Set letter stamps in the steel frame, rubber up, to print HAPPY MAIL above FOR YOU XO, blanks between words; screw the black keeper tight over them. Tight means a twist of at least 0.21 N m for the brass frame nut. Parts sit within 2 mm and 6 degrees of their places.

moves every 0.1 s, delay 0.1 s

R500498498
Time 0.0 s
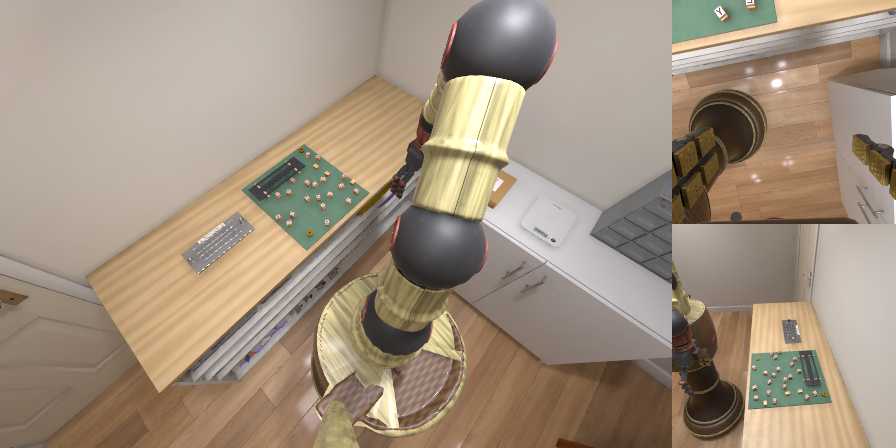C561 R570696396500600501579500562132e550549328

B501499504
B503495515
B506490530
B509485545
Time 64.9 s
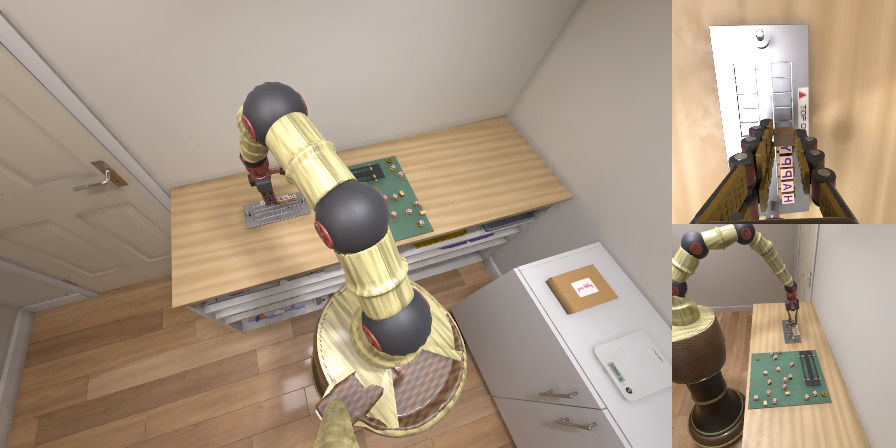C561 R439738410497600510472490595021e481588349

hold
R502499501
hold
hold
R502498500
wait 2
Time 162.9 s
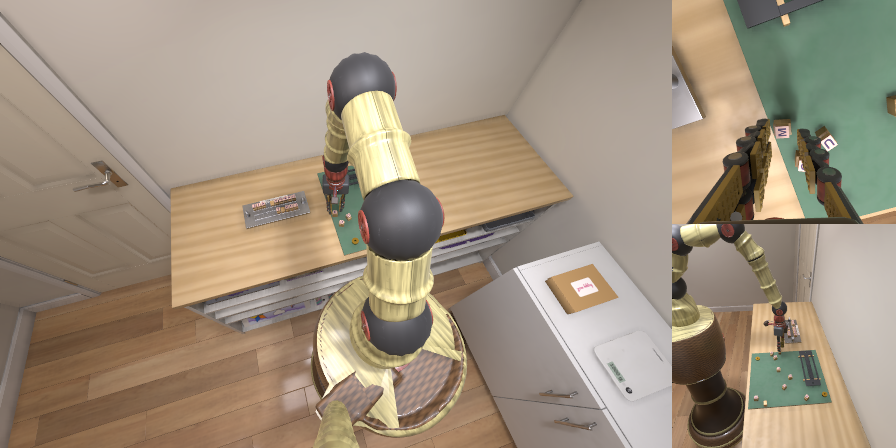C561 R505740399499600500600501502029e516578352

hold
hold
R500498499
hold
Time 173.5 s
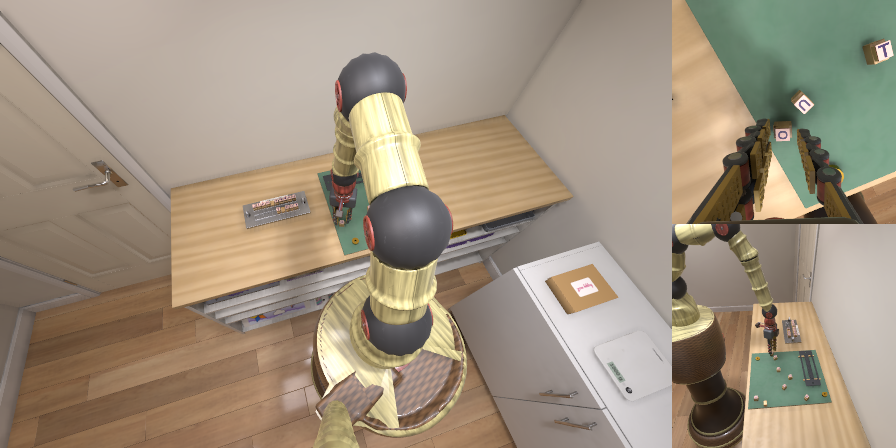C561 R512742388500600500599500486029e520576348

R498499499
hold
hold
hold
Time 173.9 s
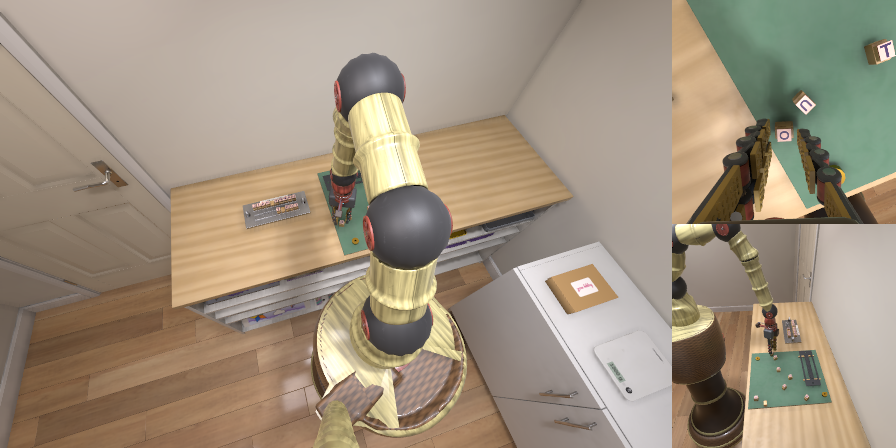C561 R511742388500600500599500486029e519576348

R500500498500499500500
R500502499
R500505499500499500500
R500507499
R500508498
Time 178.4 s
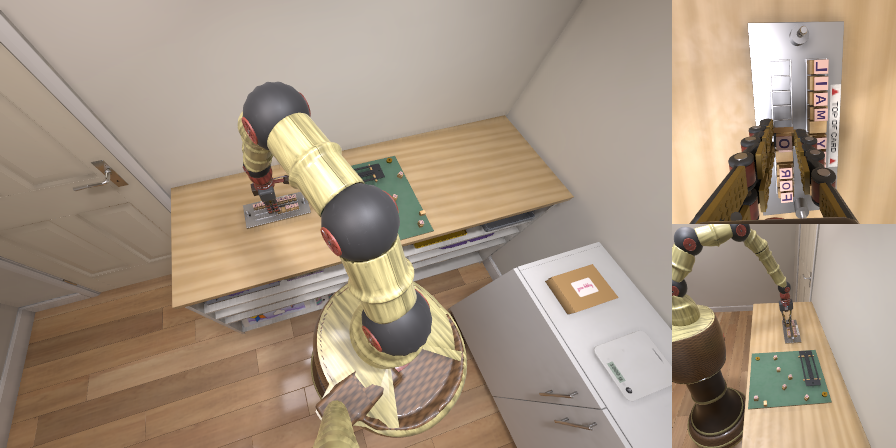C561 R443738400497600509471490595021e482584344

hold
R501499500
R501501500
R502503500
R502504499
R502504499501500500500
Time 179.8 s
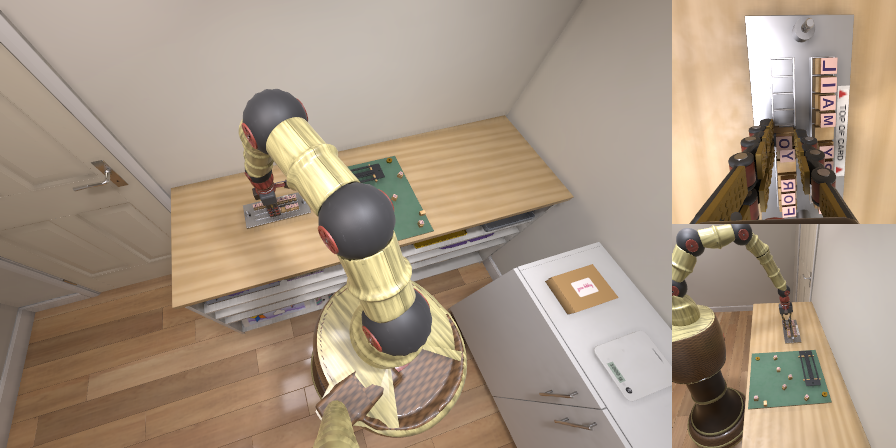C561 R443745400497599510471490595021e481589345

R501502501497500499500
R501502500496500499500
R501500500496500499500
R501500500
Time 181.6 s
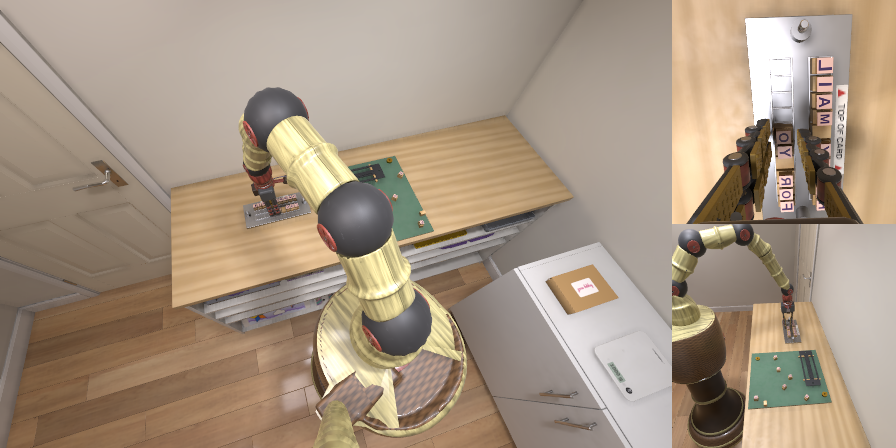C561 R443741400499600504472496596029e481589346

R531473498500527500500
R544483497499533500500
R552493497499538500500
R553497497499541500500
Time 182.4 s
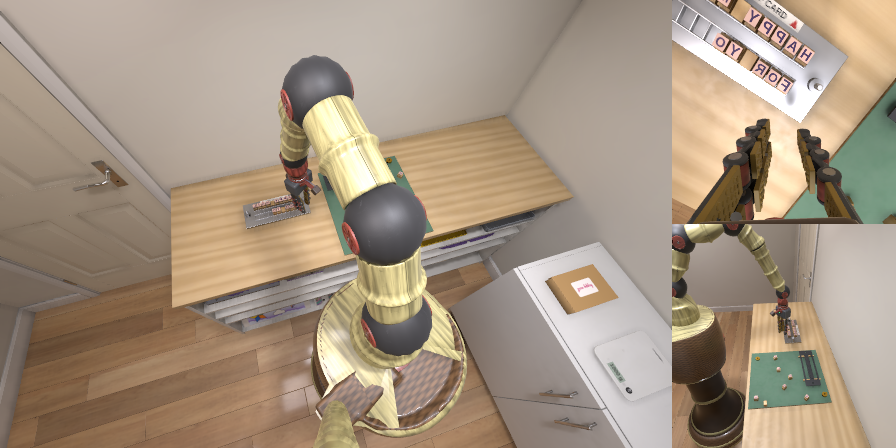C561 R477732398500600501567499574029e499575345

R552499496500549499500
R552499495500549500500
R552499496500549500500
R551499495500547500500
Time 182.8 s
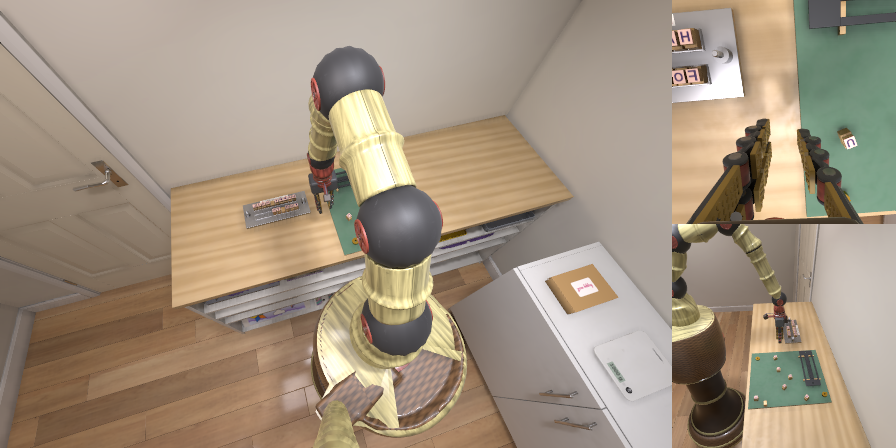C561 R497732397500600501599500516029e511572346

R546501496499546500500
R540505496500544499500
R530510498500541499500
R520514497500538499500
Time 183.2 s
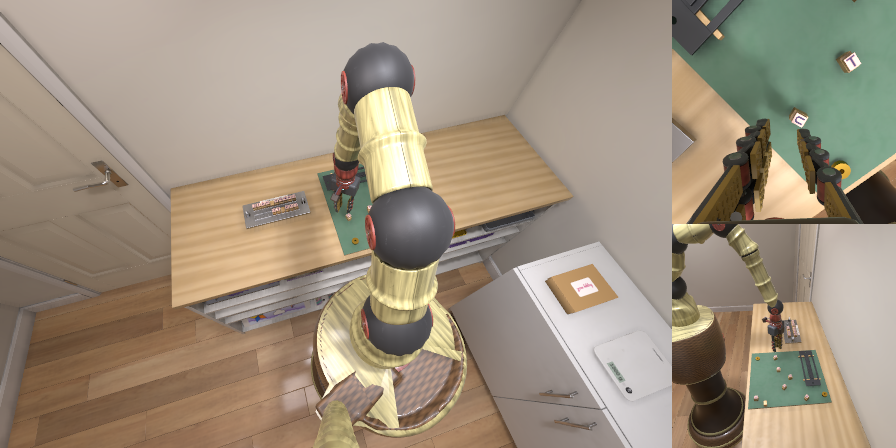C561 R515734396500600500589500454029e521572347

R510515497500534500500
R503513498501529499500
R500510499501518499500
R500506498
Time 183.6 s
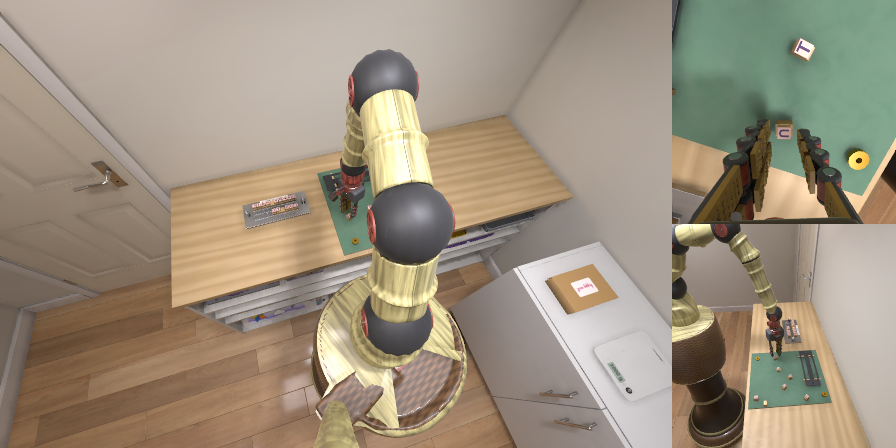C561 R519740395500600500560500420029e524576350

R500502498
R500499499
hold
hold
hold
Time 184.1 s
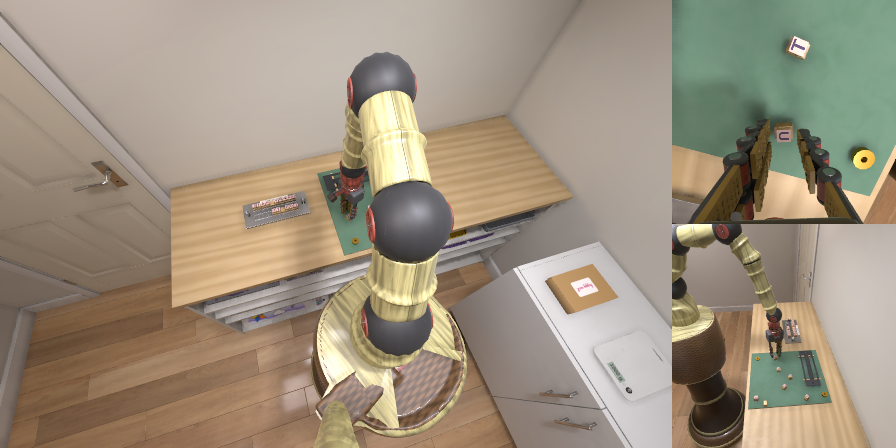C561 R519742395500600500558500419029e524578351

hold
R499498498
R498498498
hold
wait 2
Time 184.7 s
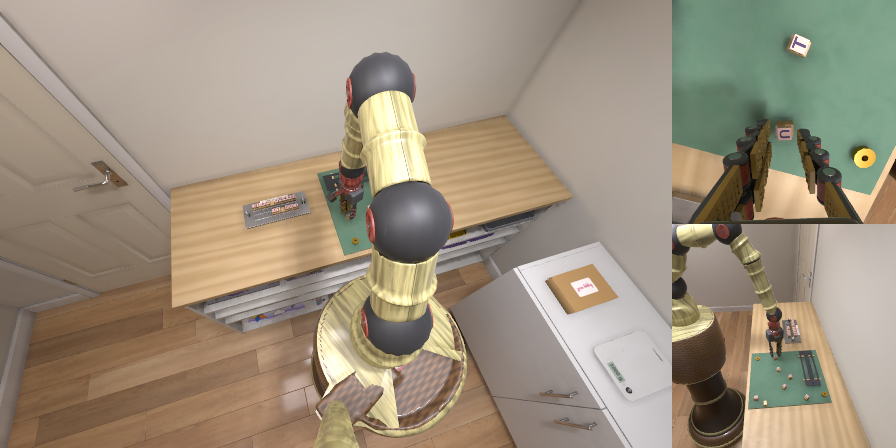C561 R518742395500600500558500419029e524577351

R501500499
R501502499
R501505499
R500507499
R500509498
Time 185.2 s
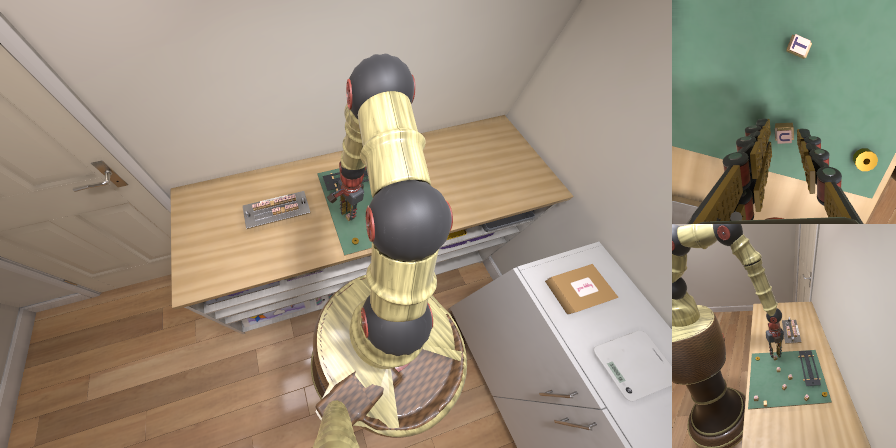C561 R519744395500600500558500419029e524579352

R500509498500500501489
R500506498
R500502499
hold
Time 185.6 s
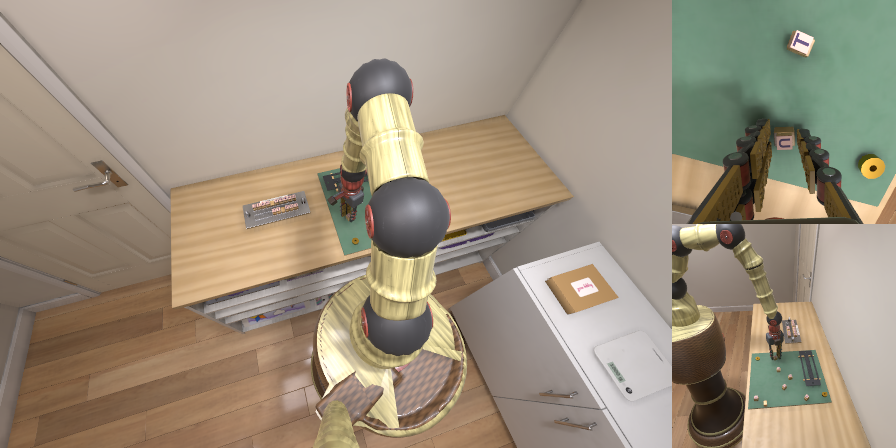C561 R519747395499600500558500419027e524582354

R500499498
hold
hold
R500489498500500500495
R499478499500498499500
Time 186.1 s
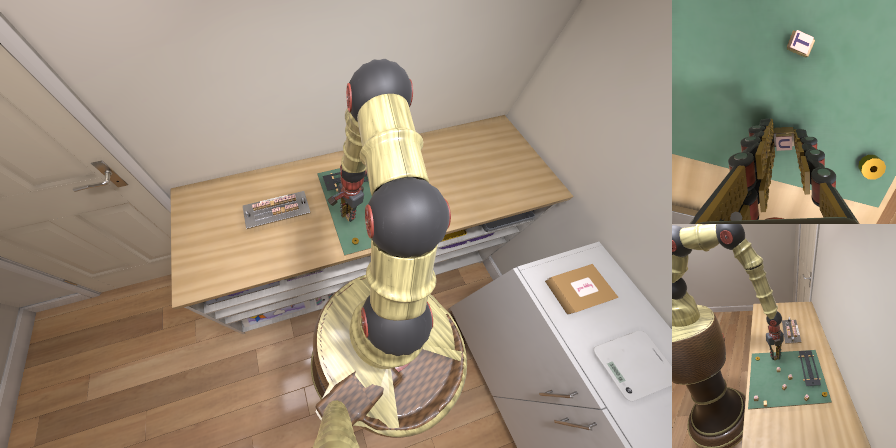C561 R519747395499600500558501419022e524582354

R494467500500491499500
R486465499499482499500
R471471500499473500500
R457481501499467499500
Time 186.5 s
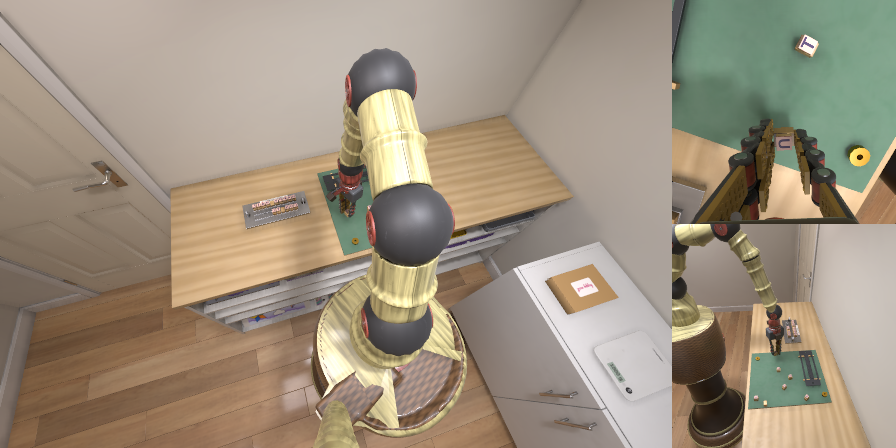C561 R516737395500600500567500426021e523574349

R449492501499462499500
R447496502499459499500
R448498501499457499500
R448498501500455500500
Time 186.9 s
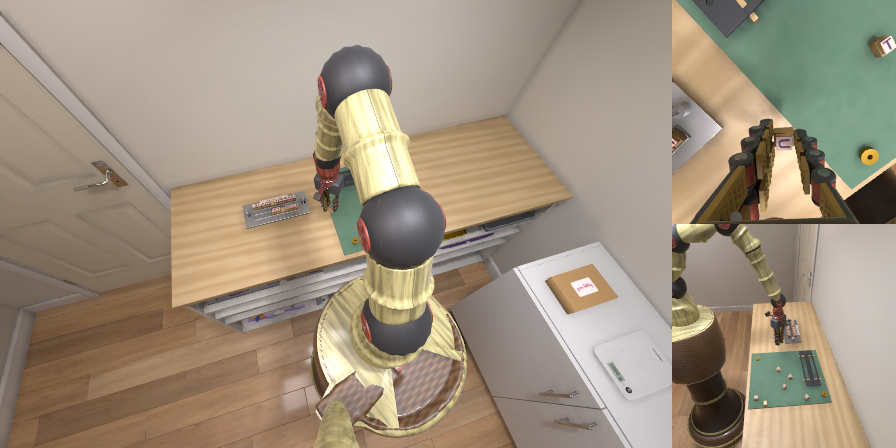C561 R498732396503600499595497468021e512572346

R448498500500453500500
R448498501500451500500
R448498501501451499500
R448499501501451499500
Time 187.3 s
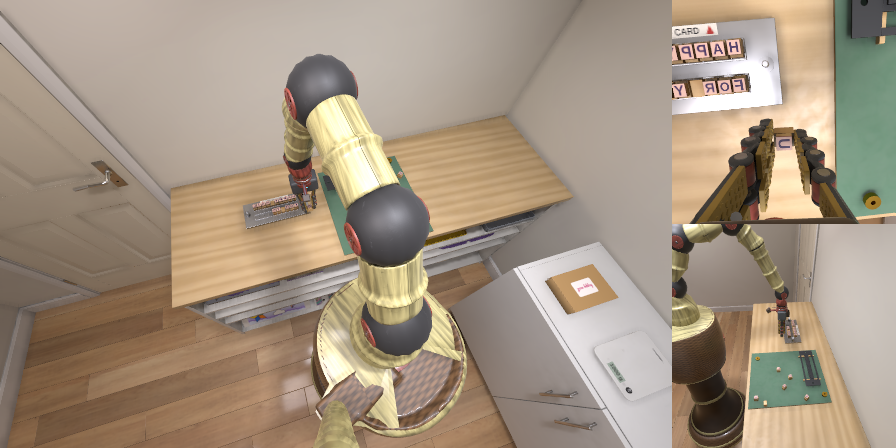C561 R477732397504600501595495532021e499575345

R448498502501452500500
R450499501501453500500
R454500501501455500500
R458501501502456501500
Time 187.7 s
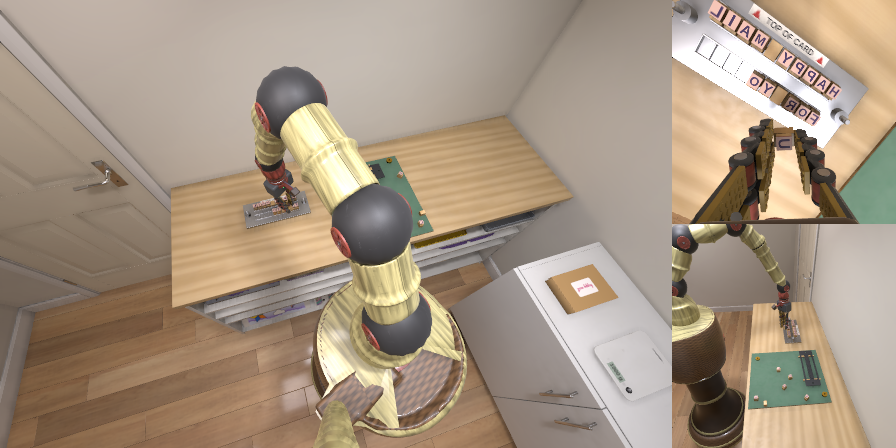C561 R456732398504600505554493584021e488578342

R466503501501459501500
R473506501501462501500
R482508501501466501500
R489509501501470501500
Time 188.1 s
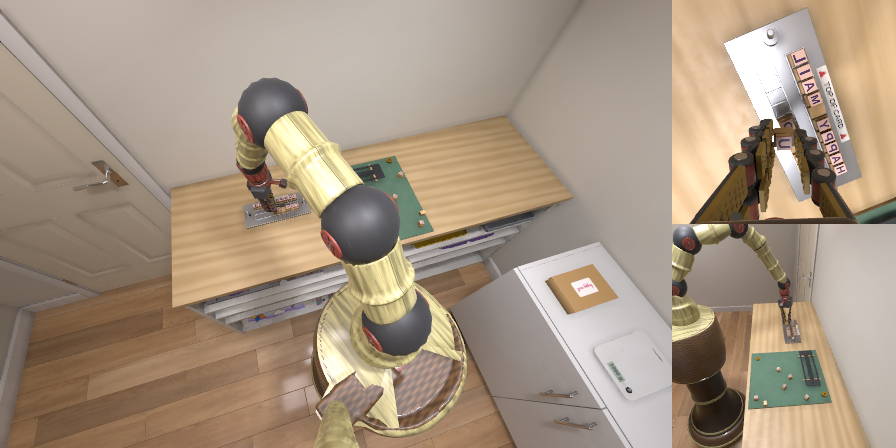C561 R442734399501600508500492600021e481582342

R496508500501481501500
R500505500
R501502499
hold
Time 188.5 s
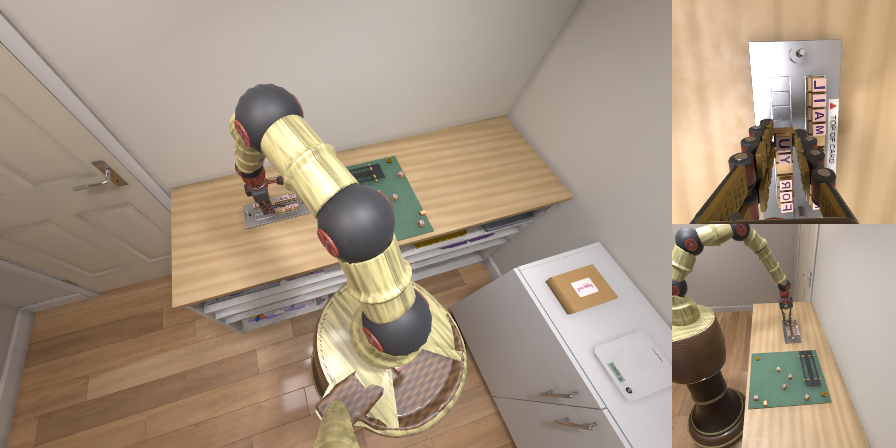C561 R438738399498600509472490595021e480585342

hold
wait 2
R502498500
R503498501
hold
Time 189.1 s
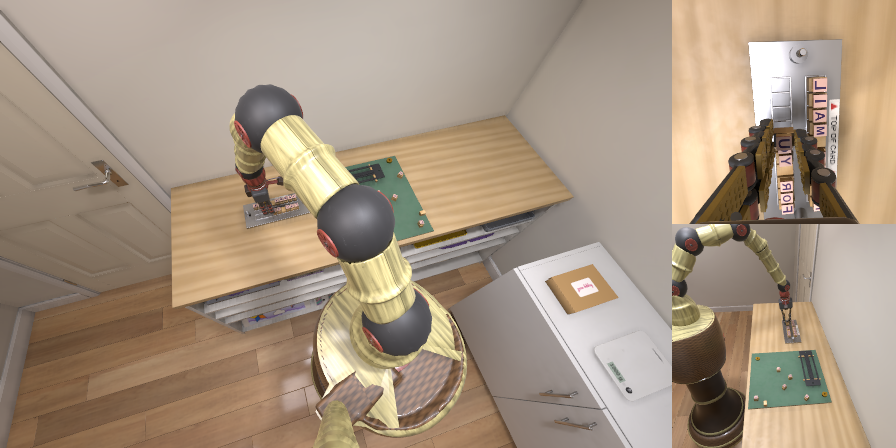C561 R438738399497600509472490595021e479585343

hold
hold
R502499499
R502500499
R502502500
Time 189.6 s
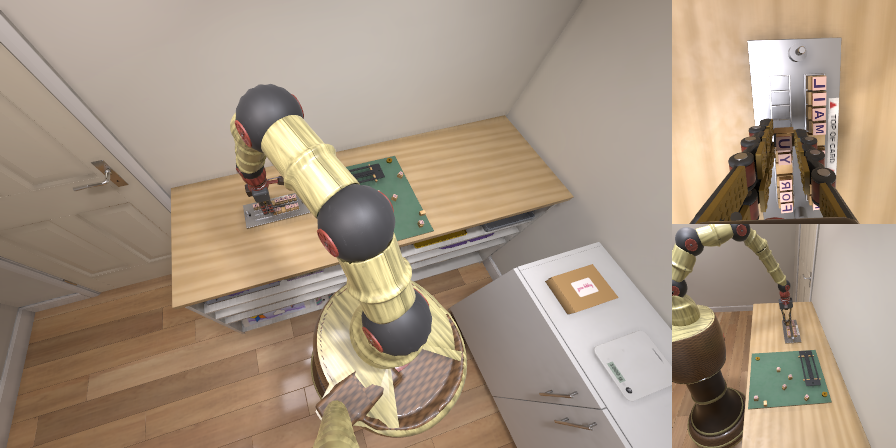C561 R438738399497600509472490595021e480585343

R501503500
R501504500
R501505499
R502505499
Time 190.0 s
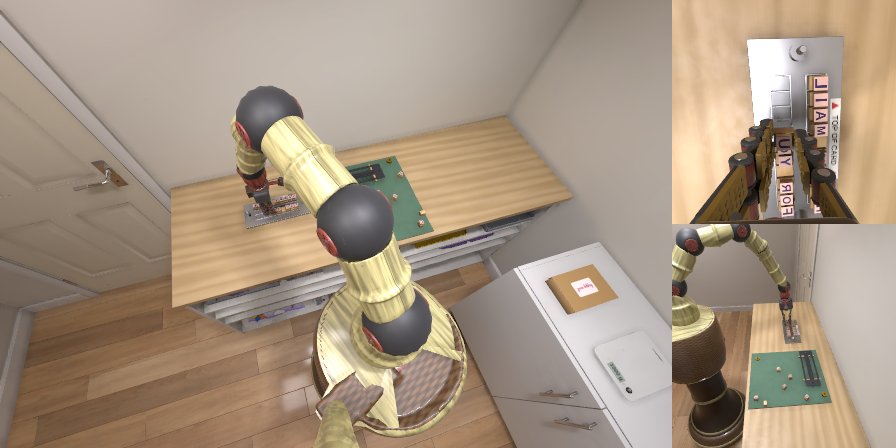C561 R438740399497600509472490596021e479586343

R501505499
R501504500
R501504500
R501504500
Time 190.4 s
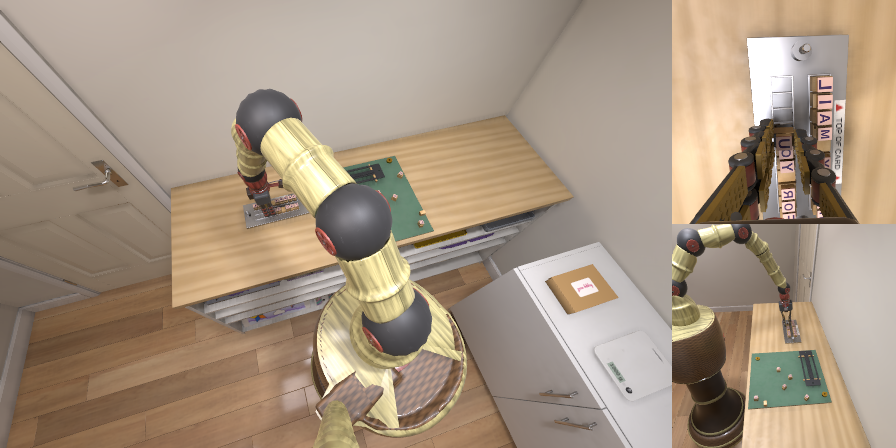C561 R438743399498600509472490596021e478588344

R501504500
R501504500499500500500
R501503500498500500500
R501501501497500500500
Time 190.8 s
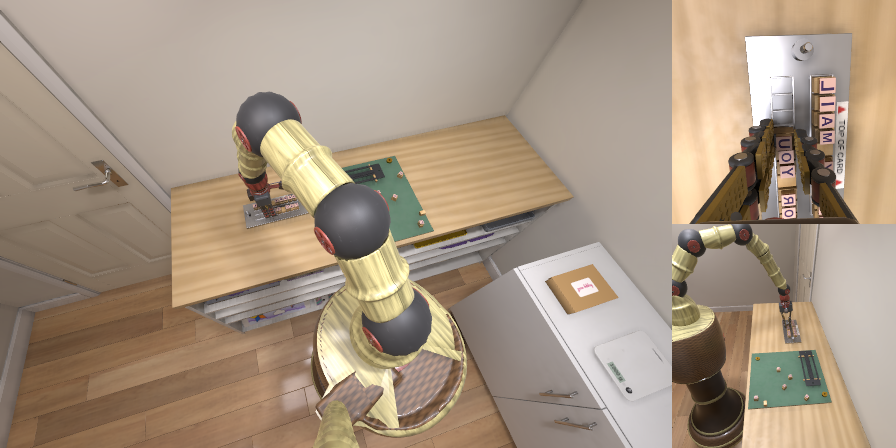C561 R438745399498600509472491596021e478590345

R501500501496500499500
R501500501496500499500
R502500500497500499510
R502499500499500500507
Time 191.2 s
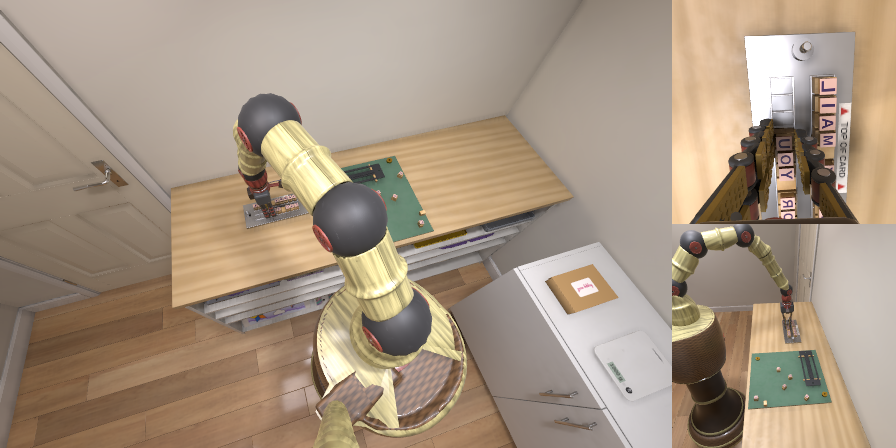C561 R438746399499600504472496596021e478592347

hold
hold
hold
hold
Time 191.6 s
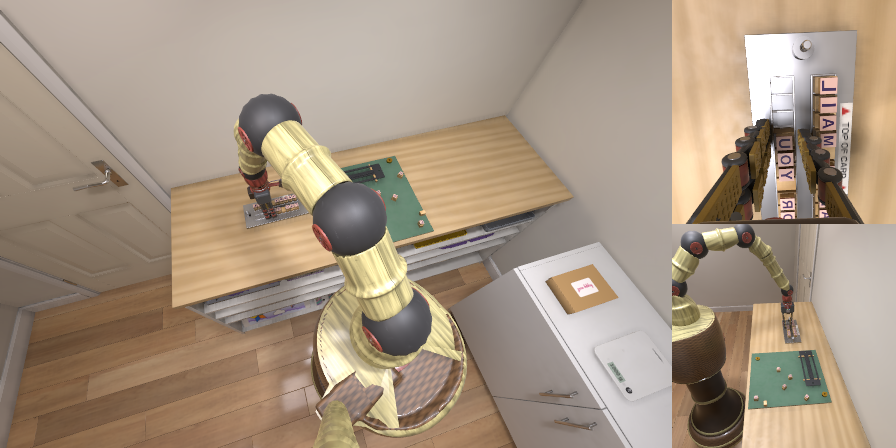C561 R438746399499600503472497596029e478592347

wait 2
R501488500
R503476500
R516464500500504500500
R533464499500509500500
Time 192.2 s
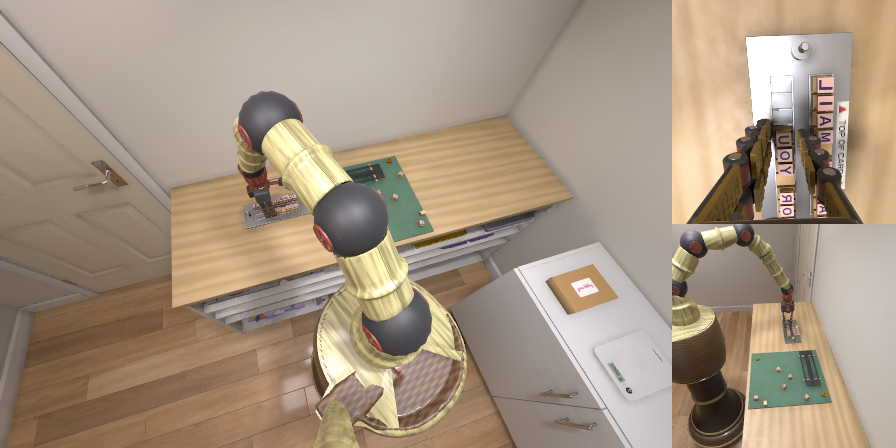C561 R439742399499600503472497596029e479589346

R554473500500513500500
R569487501499515500500
R577497501499516500500
R576499502499518500500
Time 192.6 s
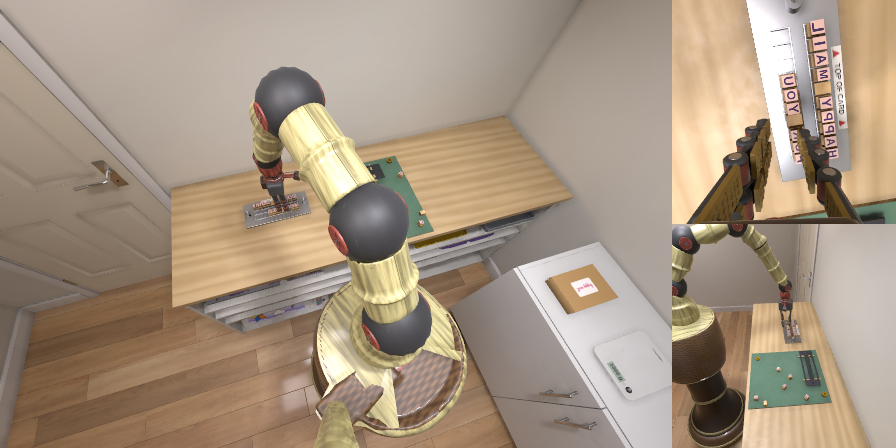C561 R457732400499600503487497599029e491578345

R576499500499519499500
R576499500499520499500
R576499499499521499500
R575499500500522499500
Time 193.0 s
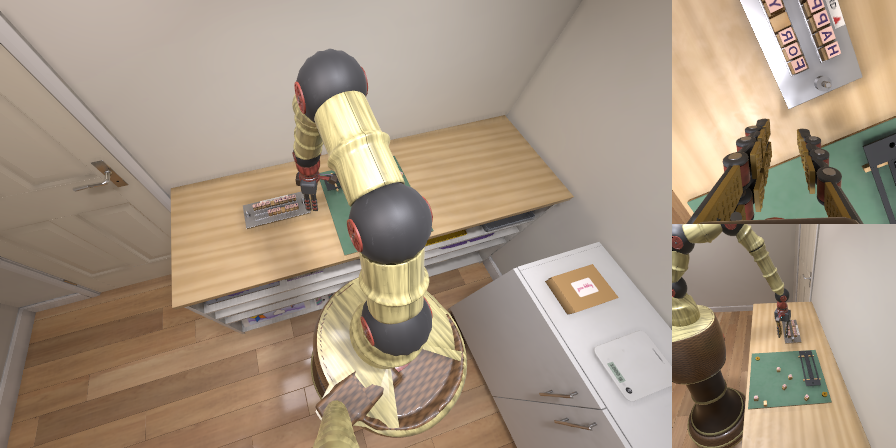C561 R487732400499600502512498599029e507573347

R575499500500522499500
R576499500499522499500
R576499499499522499500
R575499500500522499500
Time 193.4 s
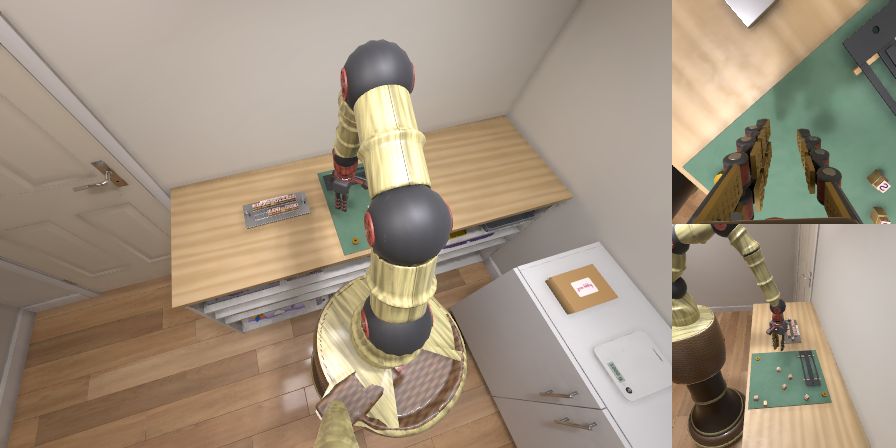C561 R516732400499600502541499591029e524571349

R575499500500522498500
R575499500499522498500
R575499500499522499500
R575499500500521499500
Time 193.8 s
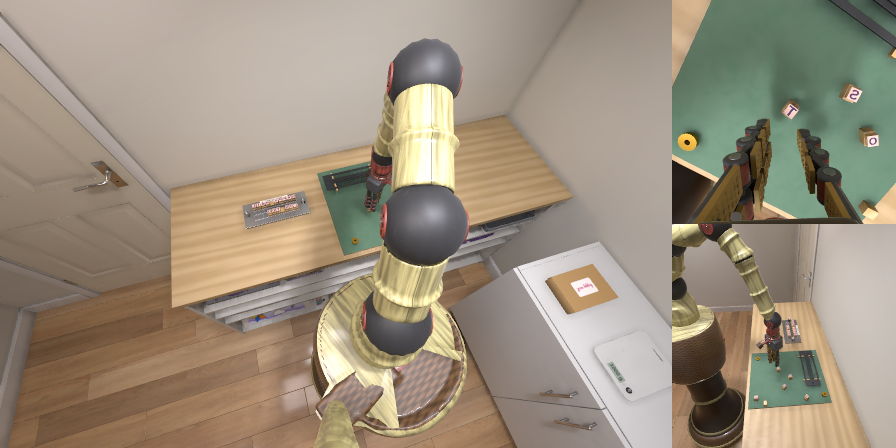C561 R546732400499600501567500574029e541572349

R576499500500520499500
R574499500500519499500
R569502501500518499500
R560507500500517499500
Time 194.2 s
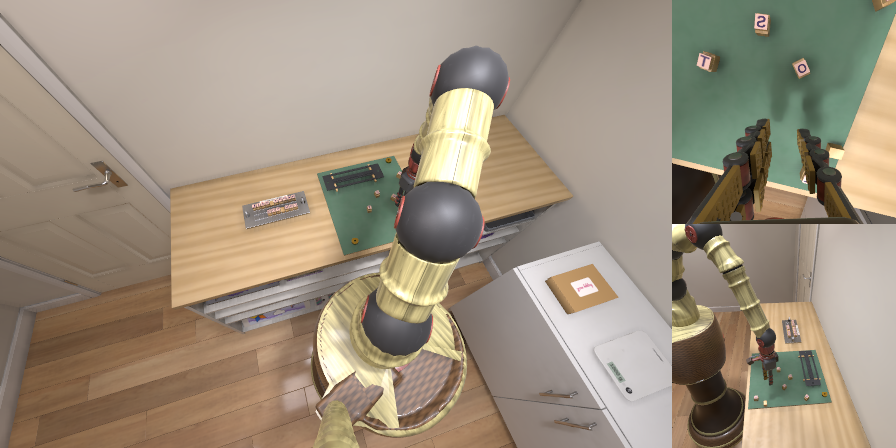C561 R576733400499600500585501553029e559574348

R542515500500515499500
R524520499500513499500
R509519499500508498500
R503513499
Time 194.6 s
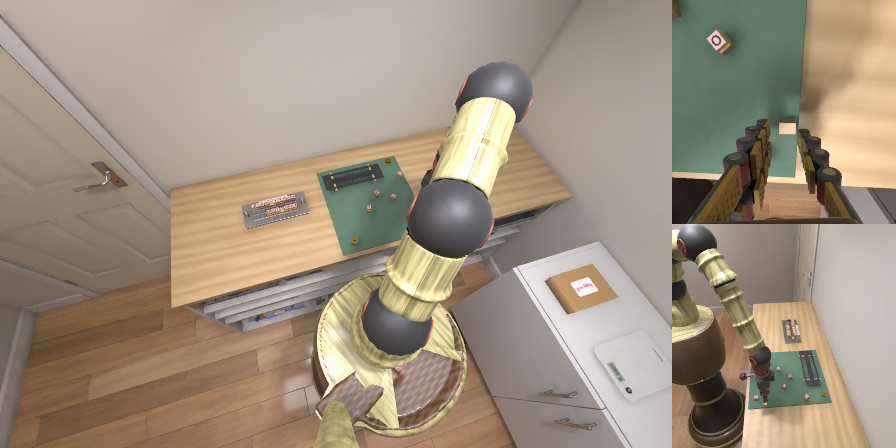C561 R593738400498600500594501534029e569581349

R500506499
R500501498500500500500
hold
R500498499
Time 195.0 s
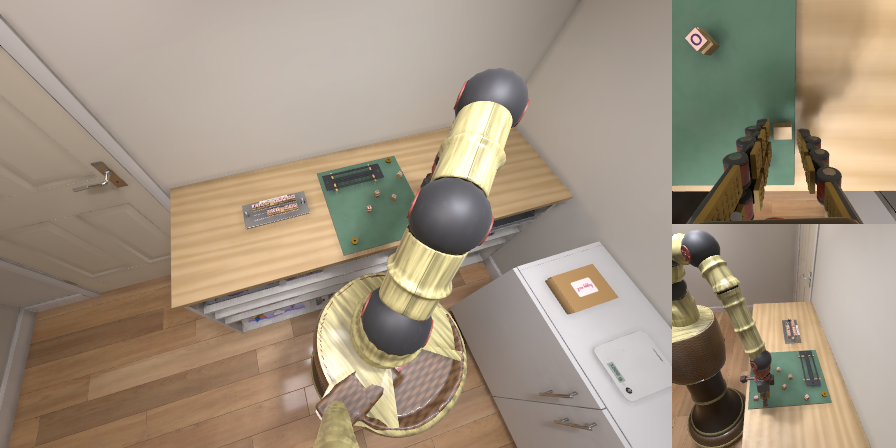C561 R595742400500600500595500531029e571584350

hold
hold
hold
R498498498
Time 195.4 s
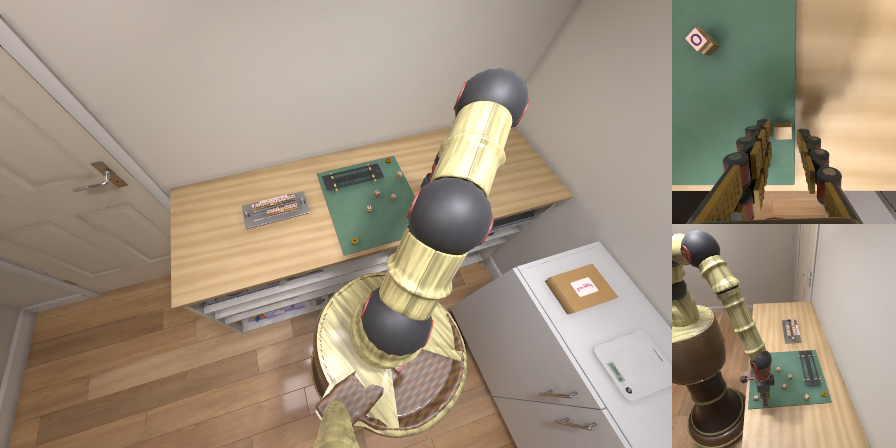C561 R594742400500600500595500531029e571584351

hold
hold
hold
R500500498
R500502498
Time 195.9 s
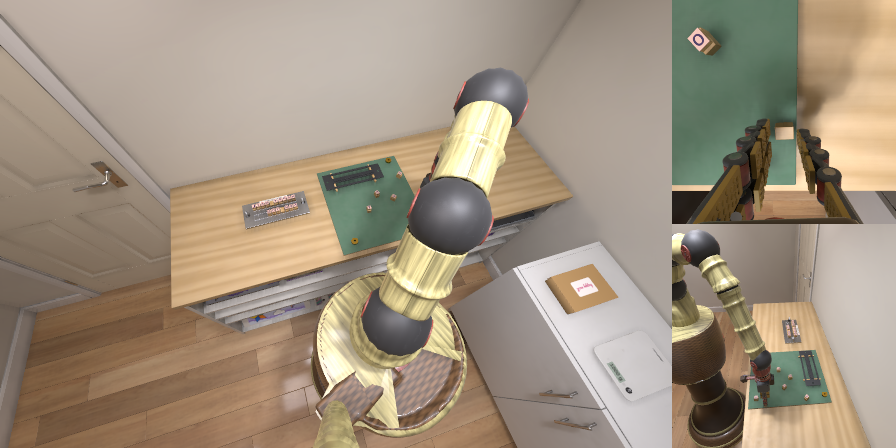C561 R594742400500600500595500531029e570584351

R500505498
R500507499
R500508499
R500507499501500499489
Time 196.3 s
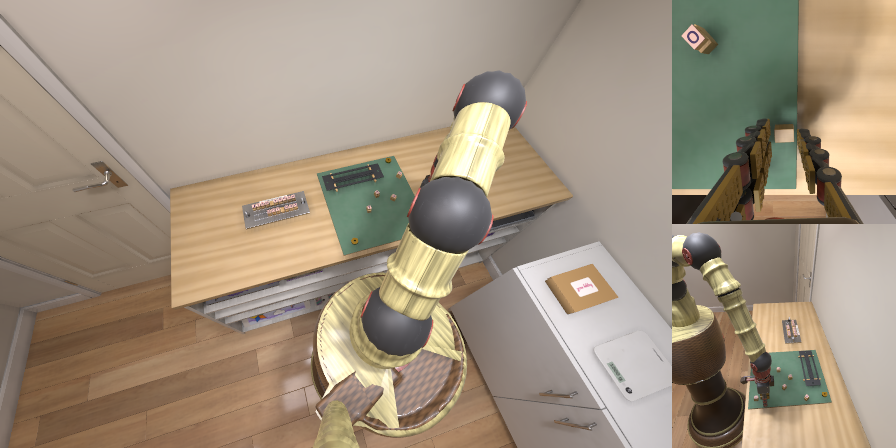C561 R594745400500600500595500531029e571585351

R500505498
R499502498
Re504502508
R500499499
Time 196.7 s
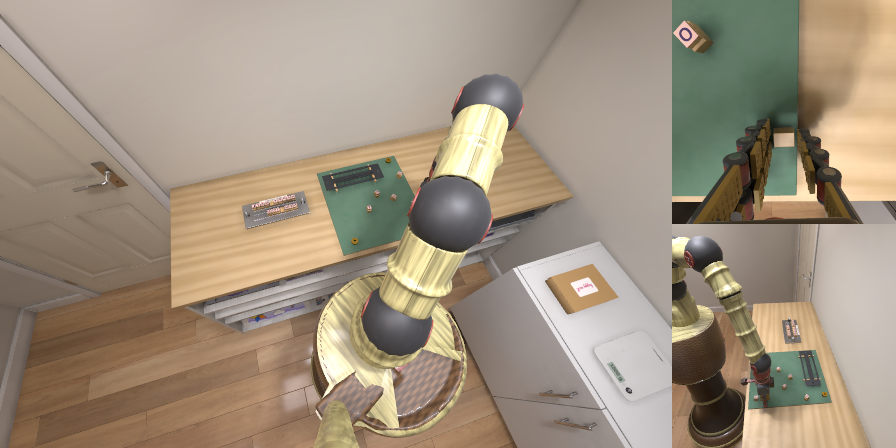C561 R594747400500600501595499531029e571587352

hold
hold
hold
hold
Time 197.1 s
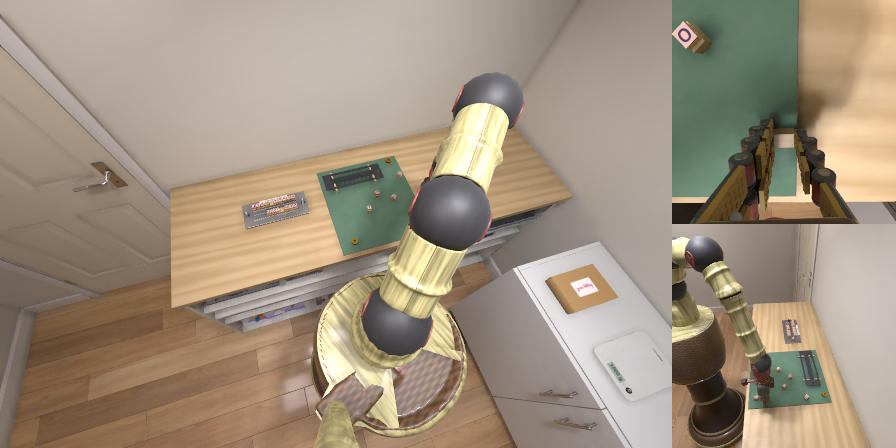C561 R594748400500600501595499531022e571587353

R499498498500500500495
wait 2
R500498499
hold
R500493499
R500484498
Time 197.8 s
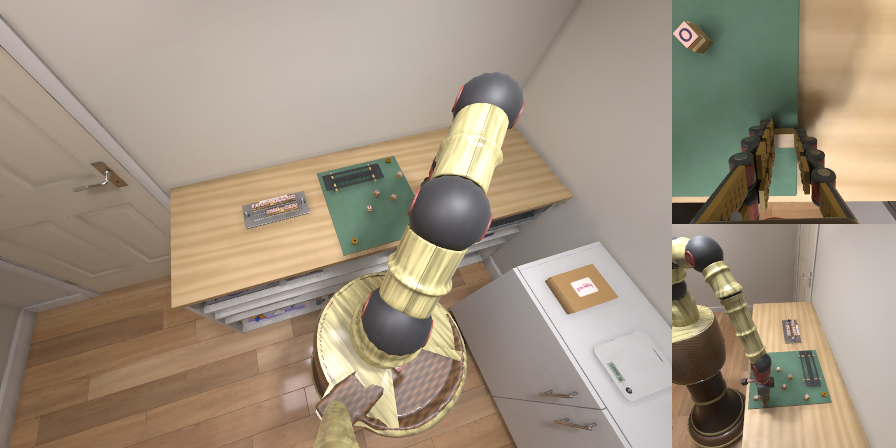C561 R594748400500600500595500531021e571587353

R494472499500498500500
R484462498500495500500
R467464498500491500500
R447476497500488500500
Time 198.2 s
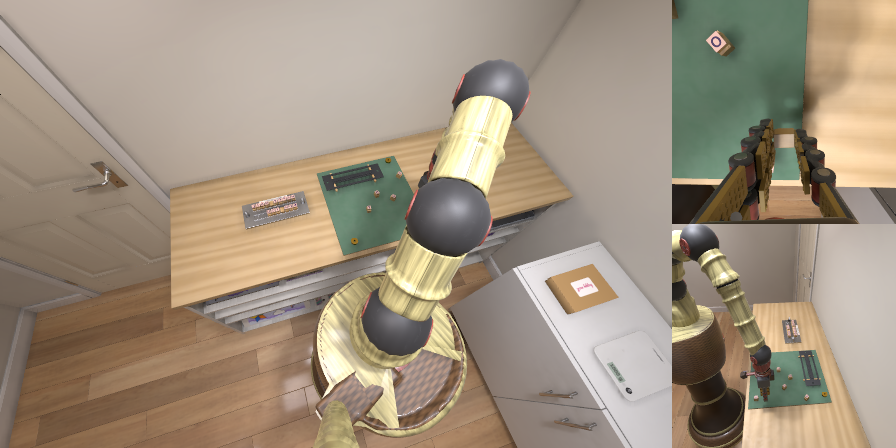C561 R590736400501600501594499535021e568580349

R434490497500486499500
R429497498500485499500
R429498498500483500500
R430499496500482501500
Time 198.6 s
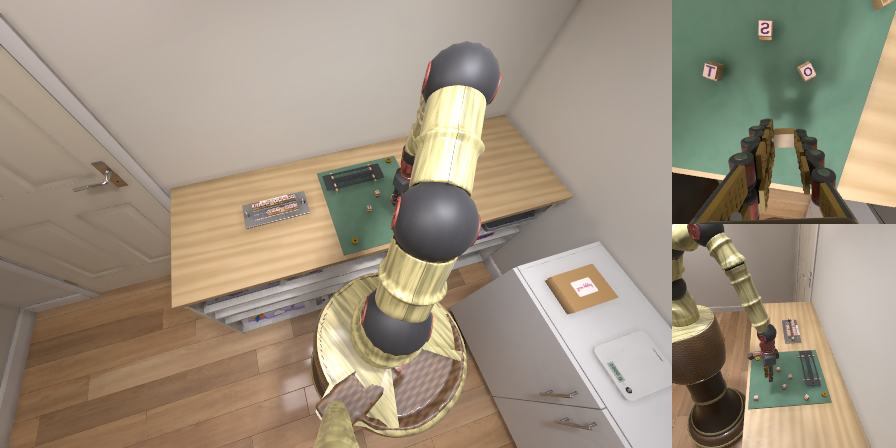C561 R565732400503600501585497553021e553572349

R430498497501482501500
R430498497501481500500
R429498497501480500500
R429499497501480501500
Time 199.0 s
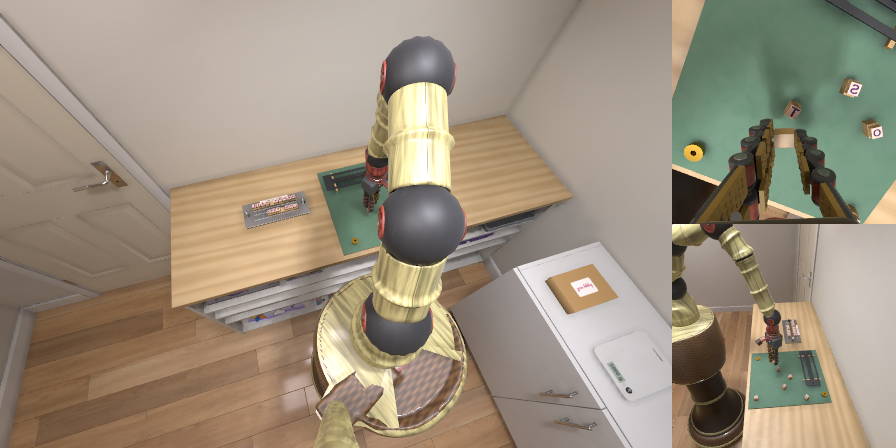C561 R537732399503600502568496573021e536570349

R429499497501479501500
R430499497501479501500
R429499498501479500500
R429498498501479501500
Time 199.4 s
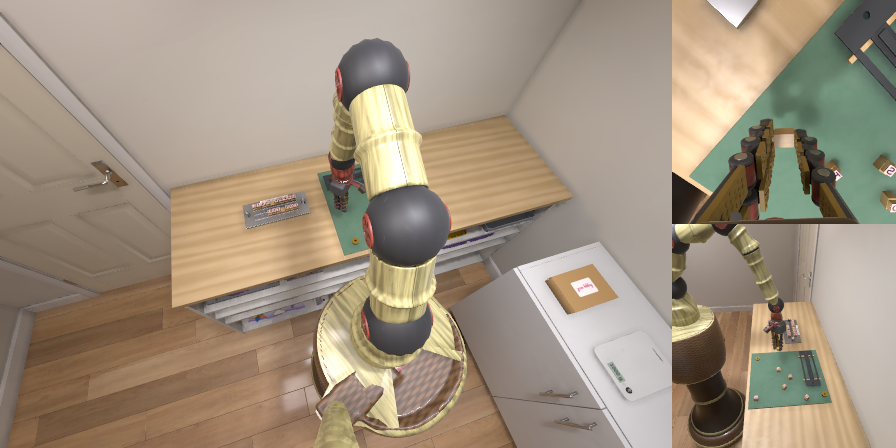C561 R509732399503600505545495589021e520571347

R429498498501479501500
R429499498501480501500
R429499498501480501500
R429498498501481501500
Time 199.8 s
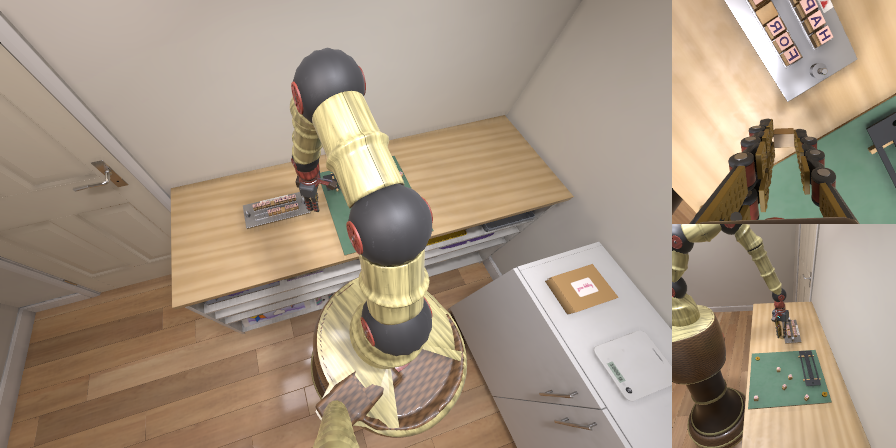C561 R481732398502600507519493598021e504573345

R429499498501481502500
R429498499502482502500
R433500498501483501500
R440502498501484501500
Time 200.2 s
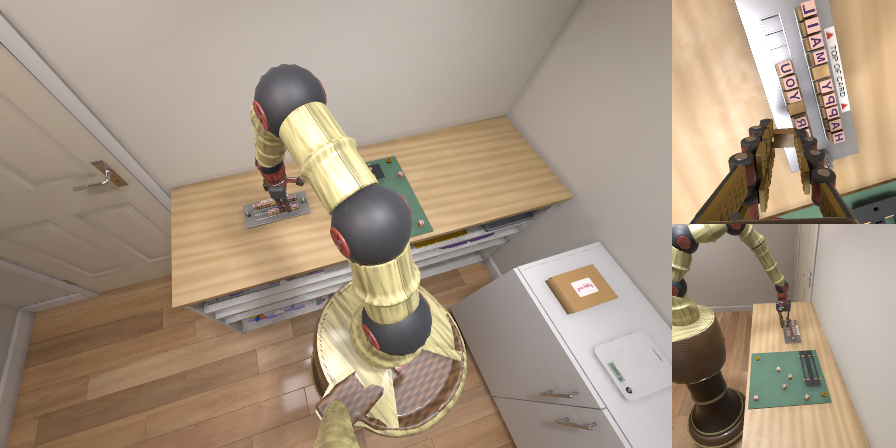C561 R453732398500600509493492599021e489576342

R452506499501486501500
R467510500501487502500
R480512501501490502500
R492511500
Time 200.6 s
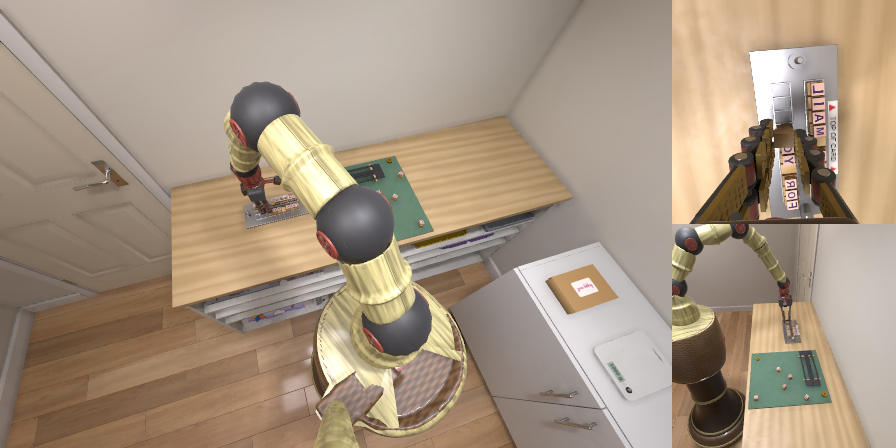C561 R436736397498600509474491596021e479582341

R498507500
hold
hold
R501498500
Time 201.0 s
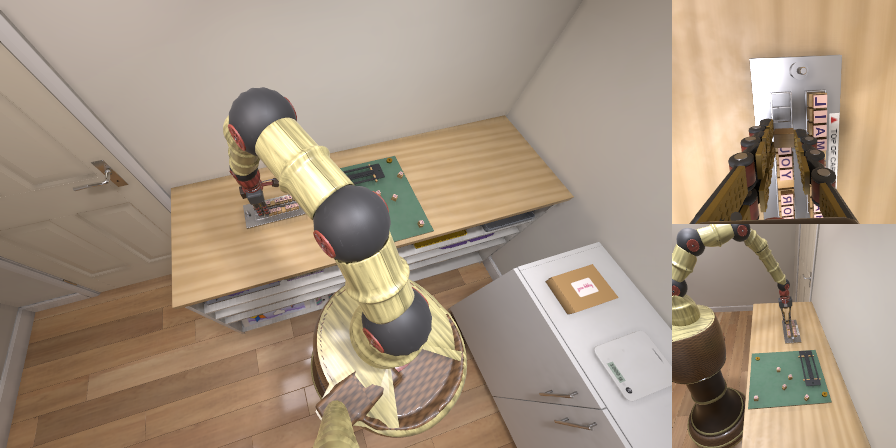C561 R434739397497599510472490595021e477586342

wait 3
R502498500
R503498501
hold
hold
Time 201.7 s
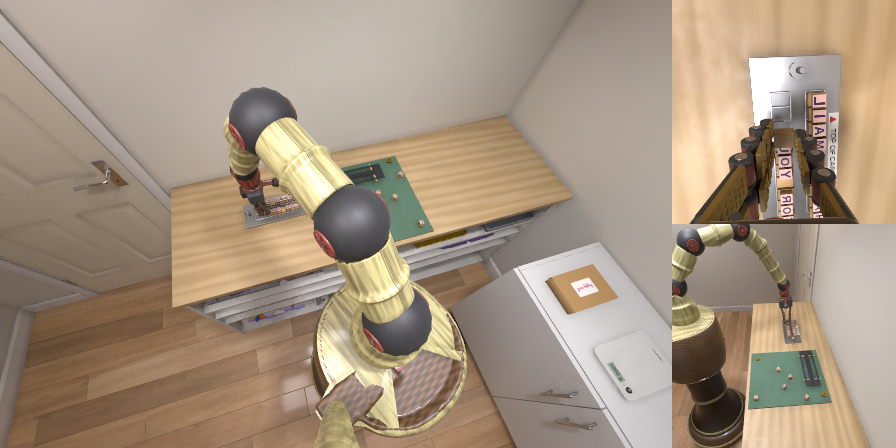C561 R434739398497599510472490595021e477586342

hold
R502499499
R502500499
R502502499500499500500
R501503499
